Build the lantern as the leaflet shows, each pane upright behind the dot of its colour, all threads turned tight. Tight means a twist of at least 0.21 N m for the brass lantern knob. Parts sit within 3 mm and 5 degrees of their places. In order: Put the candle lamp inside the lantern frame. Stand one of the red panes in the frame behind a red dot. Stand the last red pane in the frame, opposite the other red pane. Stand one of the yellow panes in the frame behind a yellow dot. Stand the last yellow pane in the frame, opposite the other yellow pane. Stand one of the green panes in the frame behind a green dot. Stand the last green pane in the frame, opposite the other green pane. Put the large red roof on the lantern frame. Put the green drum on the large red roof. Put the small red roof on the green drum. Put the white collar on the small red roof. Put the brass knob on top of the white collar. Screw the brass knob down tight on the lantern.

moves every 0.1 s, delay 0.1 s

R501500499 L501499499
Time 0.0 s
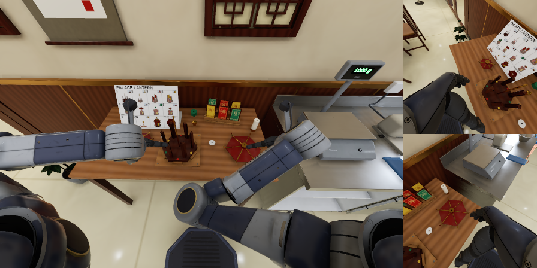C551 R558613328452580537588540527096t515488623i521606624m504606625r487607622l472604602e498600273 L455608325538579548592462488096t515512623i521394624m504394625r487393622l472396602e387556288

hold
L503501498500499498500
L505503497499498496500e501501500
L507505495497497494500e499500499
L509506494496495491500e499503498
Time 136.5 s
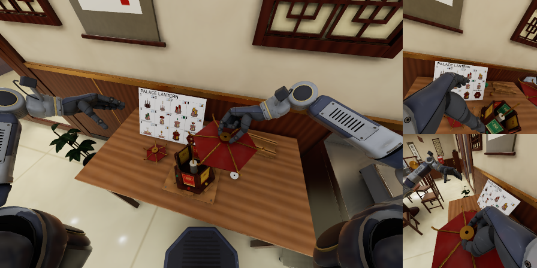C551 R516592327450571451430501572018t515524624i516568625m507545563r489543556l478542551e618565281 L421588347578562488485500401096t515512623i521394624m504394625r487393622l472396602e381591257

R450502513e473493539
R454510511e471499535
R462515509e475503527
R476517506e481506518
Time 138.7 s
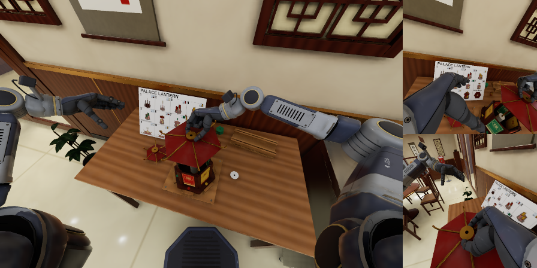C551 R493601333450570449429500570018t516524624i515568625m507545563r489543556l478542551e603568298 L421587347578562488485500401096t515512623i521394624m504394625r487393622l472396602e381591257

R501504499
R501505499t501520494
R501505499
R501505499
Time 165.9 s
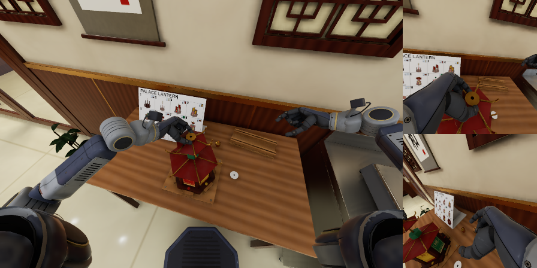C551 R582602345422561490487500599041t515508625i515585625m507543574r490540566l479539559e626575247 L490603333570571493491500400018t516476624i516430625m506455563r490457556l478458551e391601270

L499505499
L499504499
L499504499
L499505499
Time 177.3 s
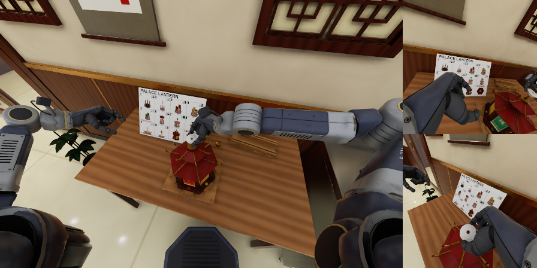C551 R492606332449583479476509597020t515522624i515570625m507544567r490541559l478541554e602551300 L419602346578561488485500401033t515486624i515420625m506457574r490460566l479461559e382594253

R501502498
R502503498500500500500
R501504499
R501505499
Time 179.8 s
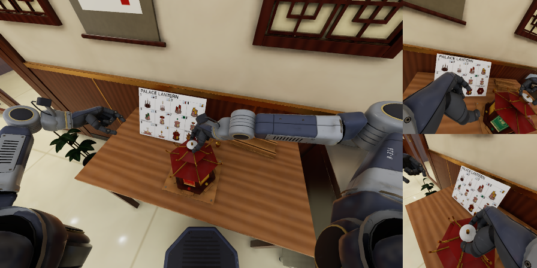C551 R493614332450584478476511597027t514517625i515575625m507544567r490541559l478541554e601557301 L419602346578561488485500401033t515486624i515420625m506457574r490460566l479461559e382594253

Rm500500505r500498503l501499504
Rm500500504r500499503l501499503
Rl500500502
R506494501r500500502
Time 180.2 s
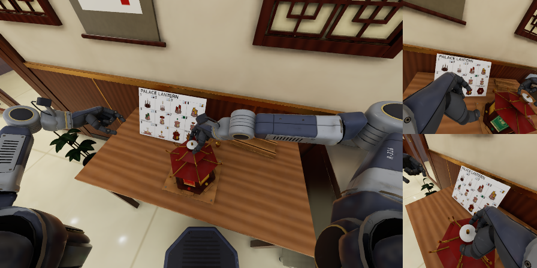C551 R493614332450584478476511597035t514512625i515581625m507543573r490540564l479539558e601557301 L419602346578561488485500401033t515486624i515420625m506457574r490460566l479461559e382594253

R513487504r500500502l500500501e508486492
R521486507
R526488510500499500500r500501501
R530495516502496498500
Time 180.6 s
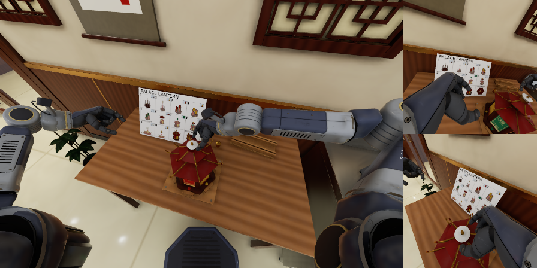C551 R499610335450584478476511597035t514512625i515581625m507543574r490540566l479539559e607552295 L419602346578561488485500401033t515486624i515420625m506457574r490460566l479461559e382594253

R532503523504493496500
R529513527506490495500
R524520528507487494500
R520525528508486493500
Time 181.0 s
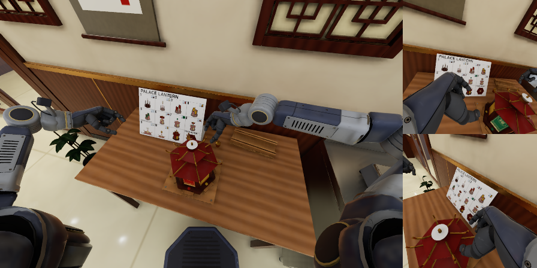C551 R512613345457588478465506594035t514512625i515581625m507543574r490540566l479539560e610557292 L419602346578561488485500401033t515486624i515420625m506457574r490460566l479461559e382594253

R517528527508485493500e493524507
R516530526508486492500e490524509
R514532526509486492500e488523510
R513532525509486493500e486525510
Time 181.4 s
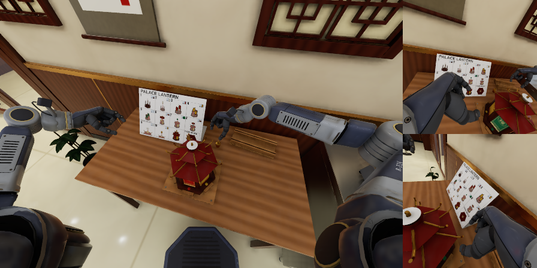C551 R520626358472594481447501585035t514512625i515581625m507543574r490540566l479539560e607568295 L419602346578561488485500401033t515486624i515420625m506457574r490460566l479461559e382594253

R512533524508486493500e484524510
R511535523508486493500e482524510
R510536522509486493500
R508537520509486493500
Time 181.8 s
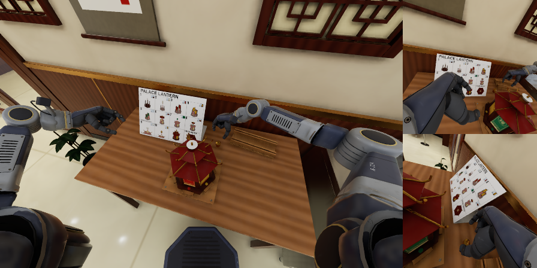C551 R525641369485598487430498571035t514512625i515581625m507543574r490540566l479539560e599578299 L419602346578561488485500401033t515486624i515420625m506457574r490460566l479461559e382594252

R507538519508486492500
R506537515508487493500
R505535512507489494500e478516506
R504528507505493496500e482512505
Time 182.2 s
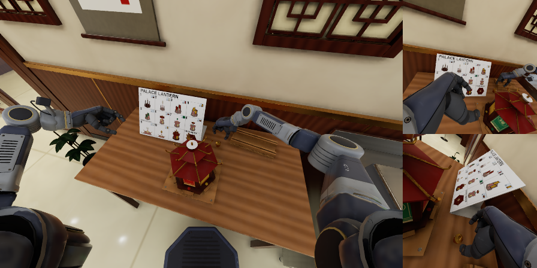C551 R528658377497600496417499556035t514512625i515581625m507543574r490540566l479539560e589588302 L419602346578561488485500401033t515486624i515420625m506457574r490460566l479461559e382593252

R503519503503496498500e488509502
R501511500
R501505500
hold
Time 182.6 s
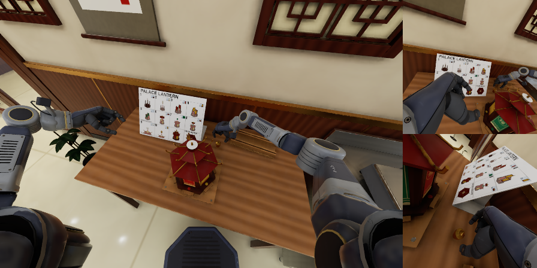C551 R529666379500600500414500551035t514512625i515581625m507543574r490540566l479539560e586591303 L419602346578561488485500401033t515486624i515420625m506457574r490460566l479461559e382594252

hold
hold
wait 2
R497505498t501500500i500499500
R495512498501500499500t501505500i501495500m500500499r500500499l500500499
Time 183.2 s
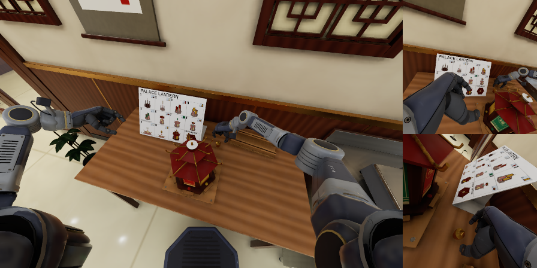C551 R529666379500600500414500551035t514512625i515581625m507543574r490540566l479539560e585591303 L419602346578561488485500401033t515486624i515420625m506457574r490460566l479461559e382594252

R496516498t500503500i500497500m499500501r500500501l501500500
R499516499t500503500i500497500m499500500r499500500
R500515499t500506499i500494499m500500498r500500498l500500498
R501514498t500502500i500498500m501500500r500500499l499500500
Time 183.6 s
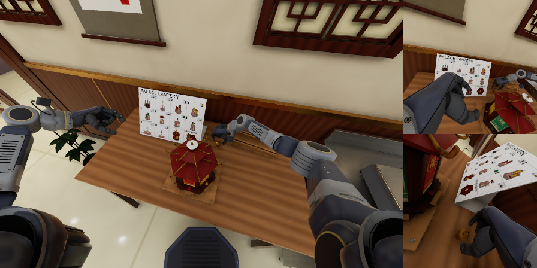C551 R527673379501600500414500551030t515515625i515577625m506543574r490540566l479539559e582595302 L419602346578561488485500401033t515486624i515420625m506457574r490460566l479461559e382594252

R501508498i500501500m500500501r500500501l500500501
hold
hold
hold
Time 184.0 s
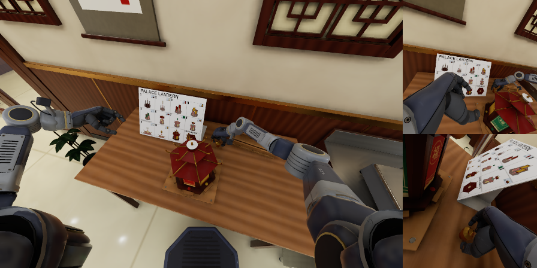C551 R527676379501600501414500551028t515517625i515577625m506543574r490540566l479539560e580596302 L419602346578561488485500401033t515486624i515420625m506457574r490460566l479461559e382594252

hold
Rt500505500i500496500
hold
Rt500505500i500495500
Rt500505500i500496500
Rt500504500i500496500
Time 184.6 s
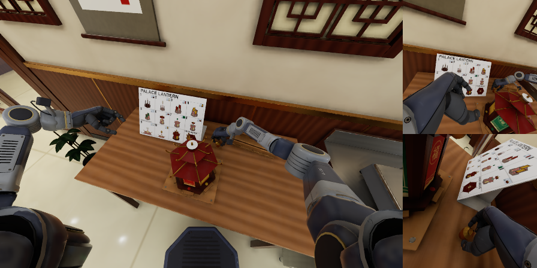C551 R527676379501600501414500551019t515523625i515572625m506543574r490540566l479539560e580596302 L419602346578561488485500401033t515486624i515420625m506457574r490460566l479461559e382594252

Rt500505500i500496500
Rt500499500i500496500
Rt500501500i500499500
Rt500506499i500496499m500500499r500500499l500500499
R501500499t501511498i501492498m500500497r500500497l500500497
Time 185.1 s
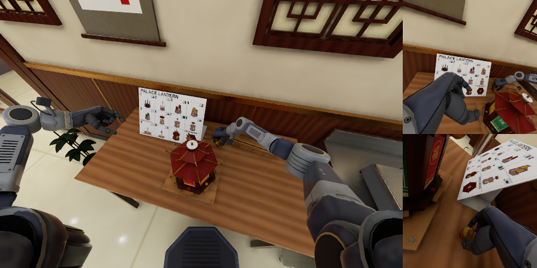C551 R527676379501600501414500551017t515524625i516569626m506543574r490540566l479539560e580596302 L419602346578561488485500401033t515486624i515420625m506457574r490460566l479461559e382594252

Rt501512497i501489497l501500497
Rm500500497r500500497
R501493499t501512497i501488497m500500497r500500497l501501498
R501483499m500500497l501500498
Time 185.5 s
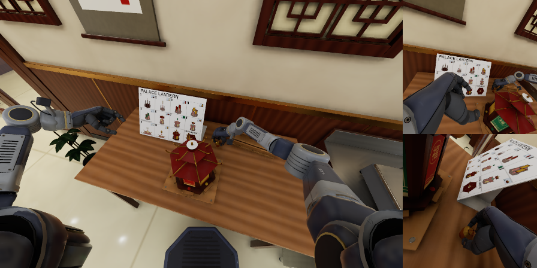C551 R527676379501600500414500551014t515526624i515568625m506543570r490540563l479539557e581596302 L419602346578561488485500401033t515486624i515420625m506457574r490460566l479461559e382594252

R500470498500498500500m500500497r500500497l500500498e512484504
R498460496500496501500m500500497l500500498e515478504
R497453494500495501500t500512497m500500497r500501497l500500498e516476504
R495449491500493500500e515475503
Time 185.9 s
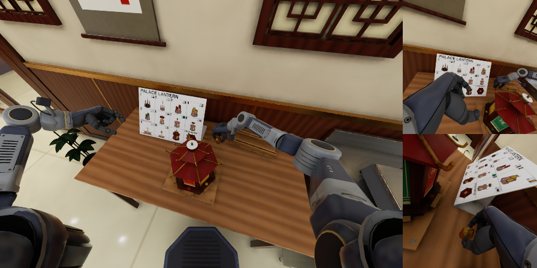C551 R527663378500600501412500548014t515526624i515568625m506544566r490540560l479540554e588588303 L419602346578561488485500401033t515486624i515420625m506457574r490460566l479461559e382594252

R492448488500492500500m500501498r500501498l500501498e513475503
R490448485499492500500e510475503
R488450482499492500500e508476502
R486452479500492500500m500501499r500501499l500501499e507476502
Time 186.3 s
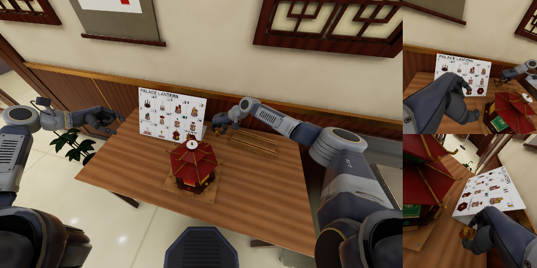C551 R523640373501600500407500537015t515526624i515568625m506544564r490541557l478541552e594576304 L419602346578561488485500401033t515486624i515420625m506457574r490460566l479461559e382593252

R484454477500492500500e505477502
R483455475499492500500e503478502
R482456473499492501500r499501499e502478502
R480459471500491501500e499480503
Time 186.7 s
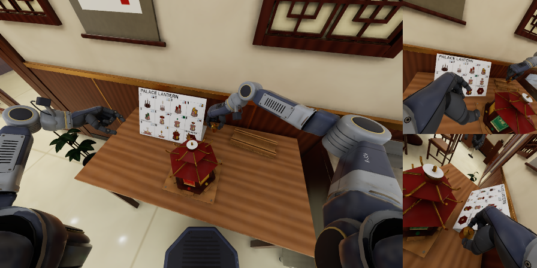C551 R515620363501600500403500526015t515526624i515568625m506545563r490542556l478542551e596566304 L419602346578561488485500401033t515486624i515420625m506457574r490460566l479461559e382594252

R478461470500491500500e497482503
R477463468500492500500e495481505
R476467465499492500500e493482504 Le500500501
R474471463499492500500e490484506
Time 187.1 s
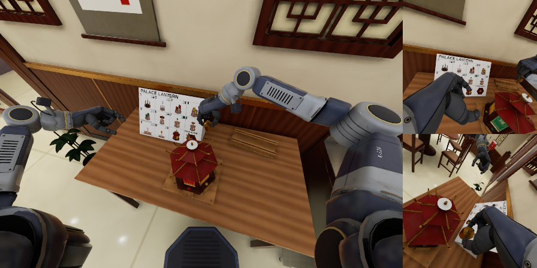C551 R505604350500600501401500513015t515526624i515568625m506545563r490542556l478542551e595557306 L419602346578561488485500401033t515486624i515420625m506457574r490460566l479461559e382594252

R474479464500492500500e489487506
R476489466500494501500e491493505
R481500473499496501500e493498504
R490508485500498500500
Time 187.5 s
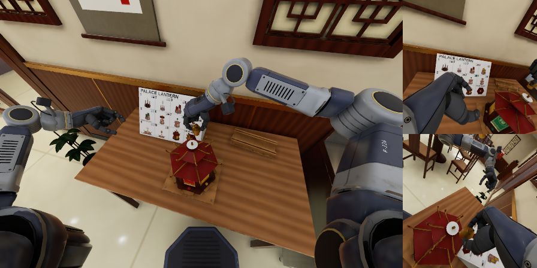C551 R494597335500600500400500503015t515527624i515568625m506545563r490542556l478542551e591553308 L419602346578561488485500401033t515486624i515420625m506457574r490460566l479461559e382593253

R497511493500499500500
R500507497
R501502498
R501500498
